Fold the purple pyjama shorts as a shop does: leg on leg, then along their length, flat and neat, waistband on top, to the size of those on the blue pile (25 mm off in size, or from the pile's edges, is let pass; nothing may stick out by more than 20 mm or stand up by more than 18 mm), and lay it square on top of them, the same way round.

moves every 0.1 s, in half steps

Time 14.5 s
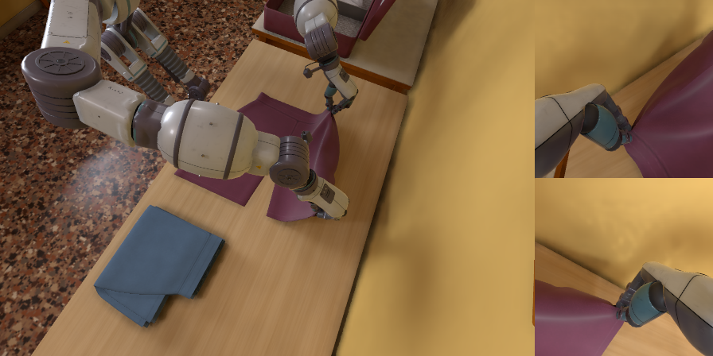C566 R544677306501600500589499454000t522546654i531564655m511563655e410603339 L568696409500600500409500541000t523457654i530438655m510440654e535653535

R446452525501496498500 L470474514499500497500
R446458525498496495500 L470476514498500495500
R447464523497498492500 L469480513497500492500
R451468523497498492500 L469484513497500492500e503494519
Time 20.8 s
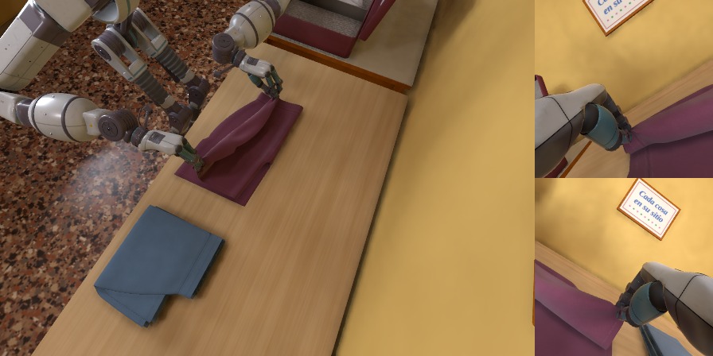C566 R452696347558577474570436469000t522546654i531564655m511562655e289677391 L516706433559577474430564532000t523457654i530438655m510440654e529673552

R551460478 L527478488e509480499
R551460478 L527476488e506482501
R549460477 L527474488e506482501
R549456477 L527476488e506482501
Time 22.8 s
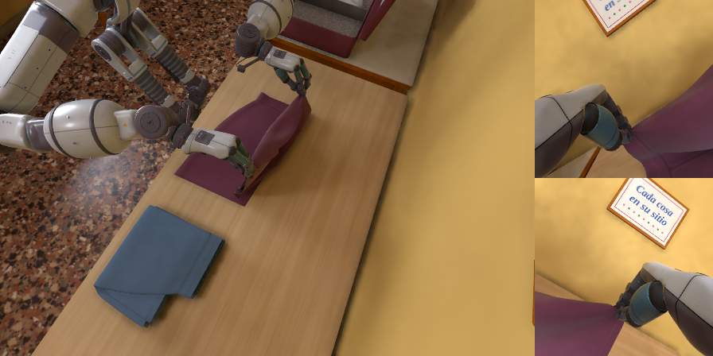C566 R493664329559577474570436469000t522546654i531564655m511562655e327652348 L538688423558577474430564532000t523457654i530438655m510440654e535659552

hold
hold
L500500500
R501500503
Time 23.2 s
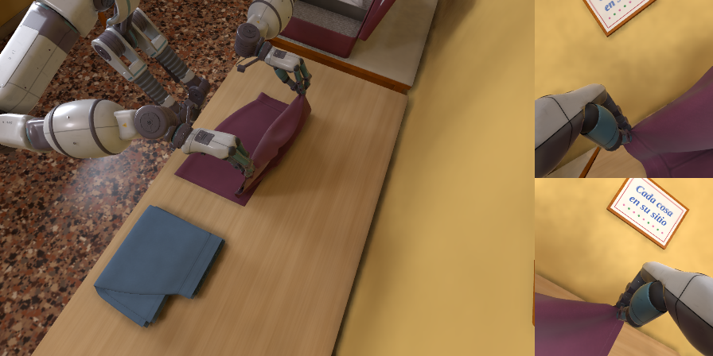C566 R493664329559577474570436469000t522546654i531564655m511562655e327652348 L538688423558577474430564532000t523457654i530438655m510440654e535659552

hold
hold
hold
R503494499 L503496499
R508486497 L505492498
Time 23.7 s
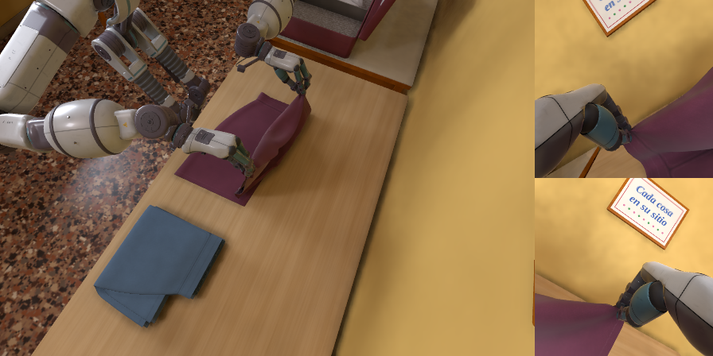C566 R493664329559577474570436469000t522546654i531564655m511562655e328652347 L538688422558577474430564532000t523457654i530438655m510440654e535659552

R514480493 L508490497
R521480492 L510490496
R526486489 L514492493
R531490489 L517494492
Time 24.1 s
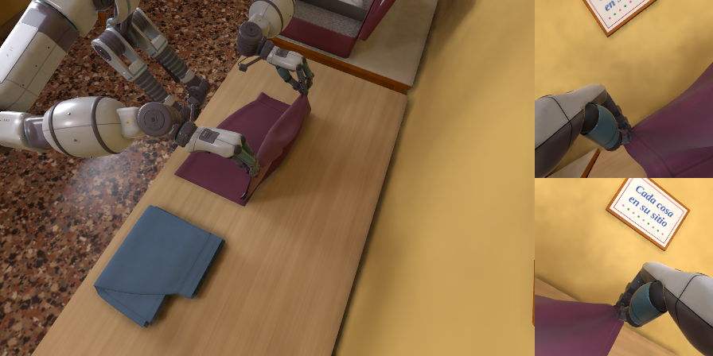C566 R497660328559577474570436469000t522546654i531564655m511562655e331646344 L540686422559577474430564532000t523457654i530438655m510440654e535658552

R531496489e528460481 L517496492e503490497
R526496489e523474486 L516498494
R520498489e517494492 L512498497
R515498491e517512496 L508498497
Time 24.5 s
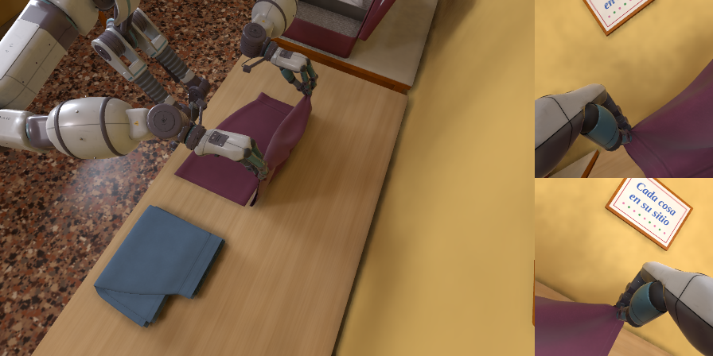C566 R502659325558577474570436469000t522546654i531564655m511562655e336640341 L543686420558577474430564532000t523457654i530438655m510440654e535656551

Re509514499
R503500499
hold
hold
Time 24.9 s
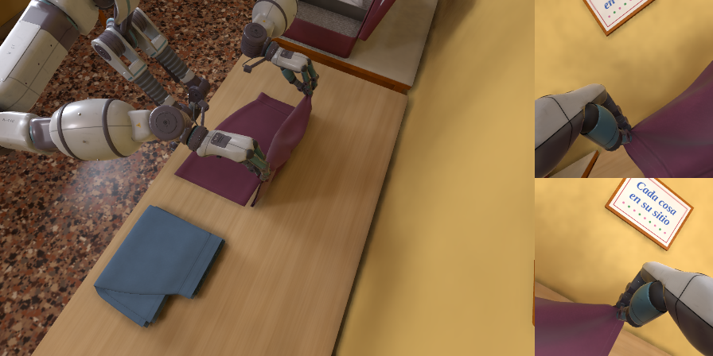C566 R503659325559577474570436469000t522546654i531564655m511562655e337641341 L544686420558577474430564532000t523457654i530438655m510440654e535656551

L502500501
R499502502 L502502501
R497510501 L499506502
R494520504 L495510502
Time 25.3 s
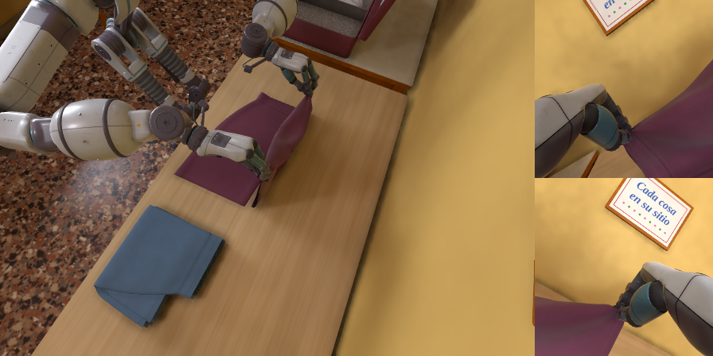C566 R503660325559577474570436469000t522546654i531564655m511562655e337642341 L544686420558577474430564532000t523457654i530438655m510440654e535656551

R487528505 L492514503
R479526508 L489514506
R468520515e469546522 L482512507
R459512520e462562529 L476508511
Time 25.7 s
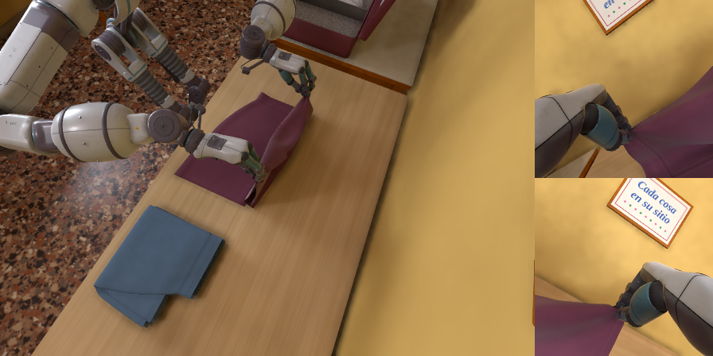C566 R499665327559577474570436469000t522546654i531564655m511562655e333647344 L542689421558577473430564532000t523457654i530438655m510440654e535658552

R452512521e455562535 L471508512
R450512520i497473487e454552537 L473506512
R453518519e457542536 L474510511
R455524518e458540537 L476514511
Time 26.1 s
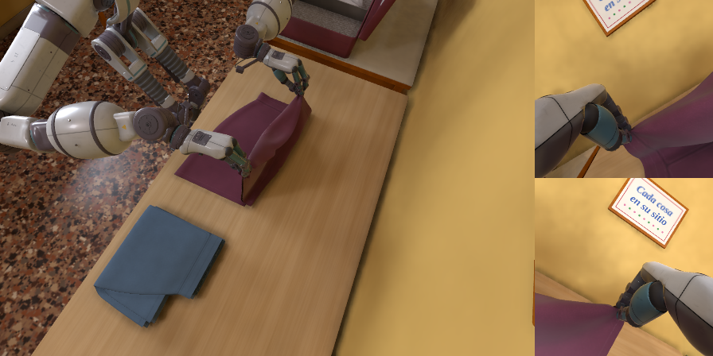C566 R489668331559576474570436469000t522546654i531564655m511562655e324659351 L536690423558577473430564532000t523457654i530438655m510440654e534660552

R457528519e460538537 L476516511
R460532518e462538538 L478518510
R462534519e464536539 L478520510
R464534517e465532537 L479518508
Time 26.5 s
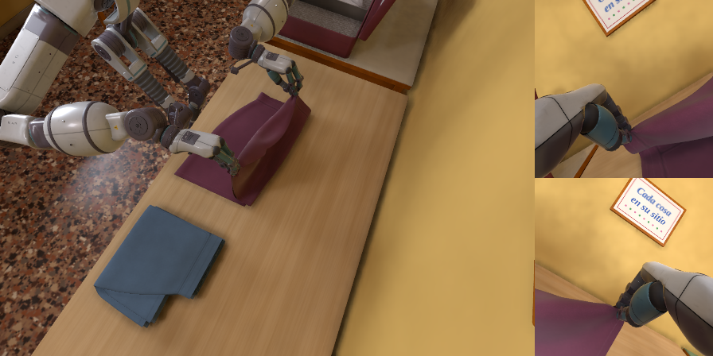C566 R481674335559577474570436469000t522546654i531564655m511562655e316667359 L532694426559577473430564532000t523457654i530438655m510440654e533663552

R465536516e467530538 L479520508
R465538516e468528539 L481522509
R466538514e466526540 L483522510
R465540516e465524542 L481524509
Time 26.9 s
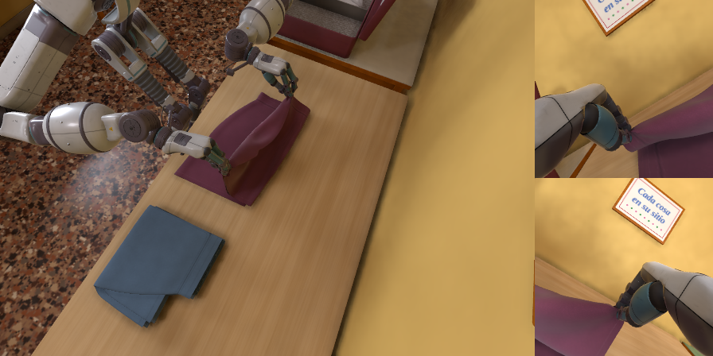C566 R474681338559577474570436469000t522546654i531564655m511562655e309673367 L528698427558577473430564532000t523457654i530438655m510440654e532666552

R465538516e467522542 L479522508
R465538516e467518542 L480520507
R465538516e467516542 L481522509
R465538516e467516542 L481522509
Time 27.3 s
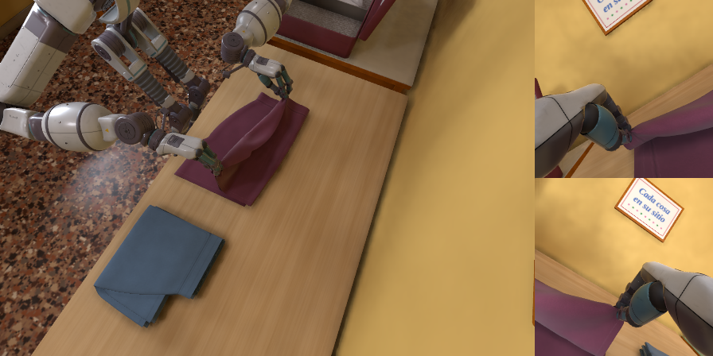C566 R467689341559577474570436469000t522546654i531564655m511562655e303677376 L524703429558577473430564532000t523457654i530438655m510440654e531669552

R465536516e469514543 L481522509
R465538516e469512543 L479522508
R467538516e470510544 L479520508
R465540516e470508544 L481522509
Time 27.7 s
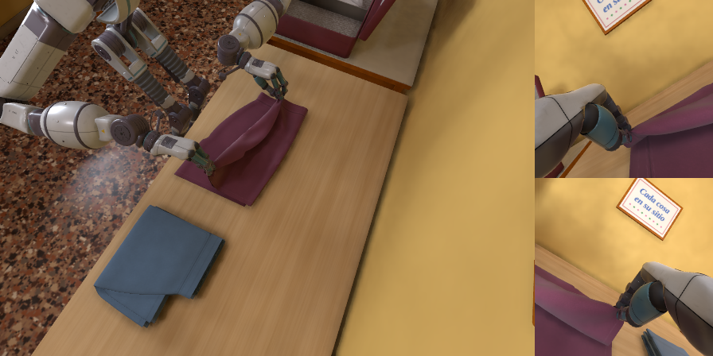C566 R460697344559577474570436469000t522546654i531564655m511562655e296680385 L520707431558577473430564532000t523457654i530438655m510440654e530672552

R466538514e470508544 L481522509
R466538514e471506542 L481522509
R468538515e473506543 L482520507
R467538516e476504542 L482522507
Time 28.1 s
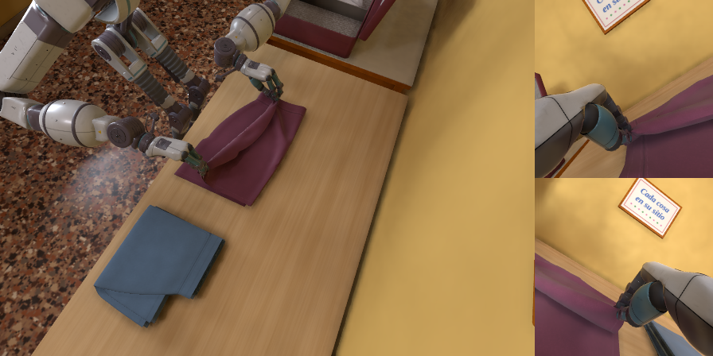C566 R453704347559577474570436469000t522546654i531564655m511562655e291682394 L516711433558577473430564532000t523457654i530438655m510440654e528675552

R470538514e477504540 L482522507
R473534512e481502533 L484520506
R476528510e484500528 L489514506
R481522509e486500522 L491514505
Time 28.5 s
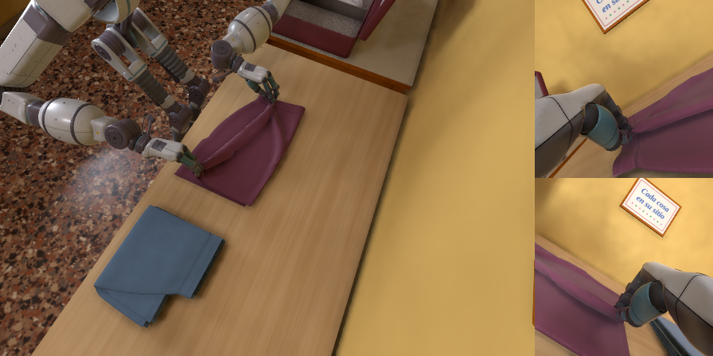C566 R447711350559577474570436469000t522546654i531564655m511562655e287683402 L513715434558577473430564532000t523457654i530438655m510440654e527678552

R486516507e490500518 L494510504
R491510505e495500511 L495506502
Re498498504
R500502500
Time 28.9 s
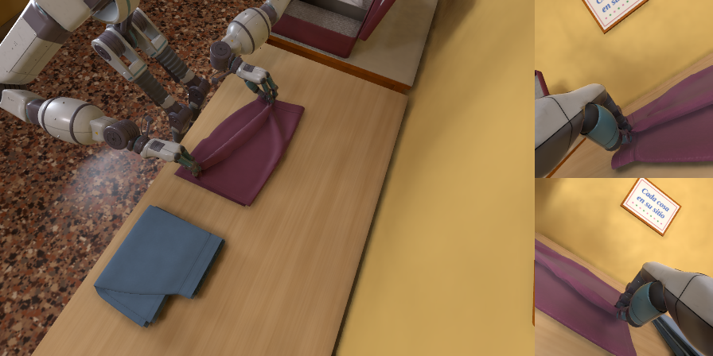C566 R445714351559577474570436469000t522546654i531564655m511562655e285683404 L512716434559577473430564532000t523457654i530438655m510440654e526679552

hold
hold
R497500501 L499500502
R496502500 L497500503
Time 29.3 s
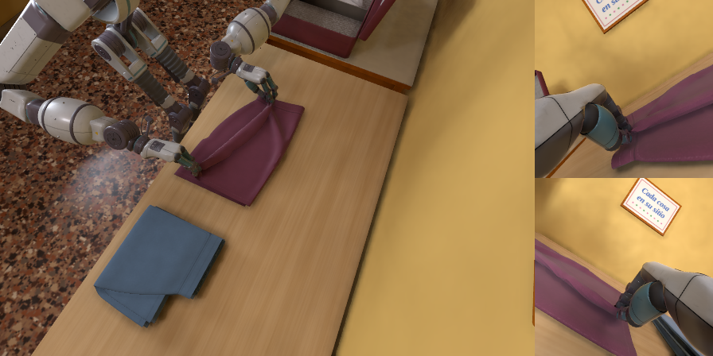C566 R445714351559577474570436469000t522546654i531564655m511562655e285683404 L512716435559577473430564532000t523457654i530438655m510440654e526679552

R493502501 L494500504
R490502502 L492500503
R488504503 L491500505
R486506503 L490500504e500500496
